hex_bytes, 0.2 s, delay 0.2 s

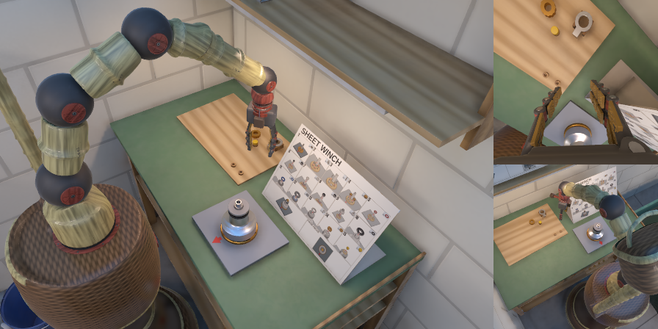R 48 956 1002, 0 100 0, 96 1 -27, 64. Base. Camera 1104, 0 72 69, 100 0 0

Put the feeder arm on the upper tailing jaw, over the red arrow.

A6582687B80E7EF907844800800800
